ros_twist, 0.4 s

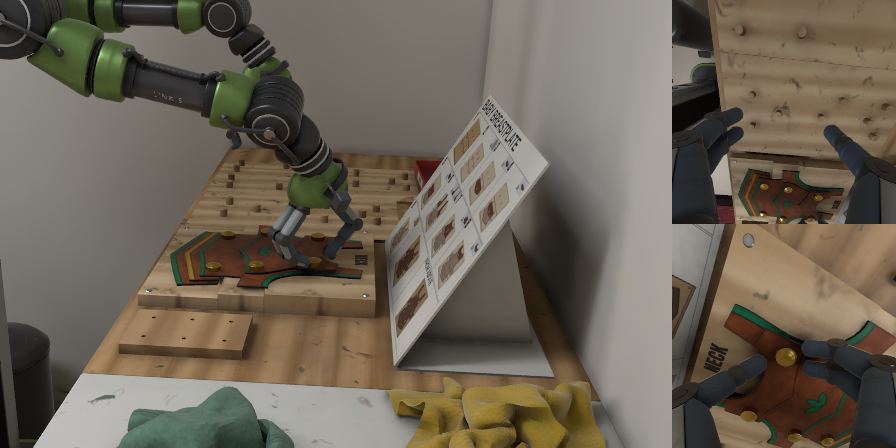R 506 -193 16, 0 -1 -100, -88 -48 0, 34, tips 0 -26 129, 12 25 131, -12 26 131. L 419 165 104, -1 -1 -100, 100 -8 -1, 89, tips 0 53 145, 12 -52 147, -12 -53 146. Base. Camera 465 -1261 453, 6 94 -33, 100 -5 4

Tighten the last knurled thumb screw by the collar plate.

right_twist: {linear: {x: -0.048, y: -0.067, z: 0.133}, angular: {x: 0.00, y: 0.00, z: -0.02}}
right_gripper: {position: 0.034}
right_thumb: {thumb_x: 0.000, thumb_y: -0.003, thumb_z: 0.001}
right_index: {index_x: 0.000, index_y: 0.000, index_z: 0.000}
right_middle: {middle_x: 0.000, middle_y: 0.000, middle_z: 0.000}
left_twist: {linear: {x: 0.000, y: 0.000, z: 0.000}, angular: {x: 0.00, y: 0.00, z: 0.00}}
left_gripper: {position: 0.089}
left_thumb: {thumb_x: 0.000, thumb_y: 0.000, thumb_z: 0.000}
left_index: {index_x: 0.000, index_y: 0.000, index_z: 0.000}
left_middle: {middle_x: 0.000, middle_y: 0.000, middle_z: 0.000}
cmd_vel: {linear: {x: 0.000, y: 0.000}, angular: {z: 0.000}}
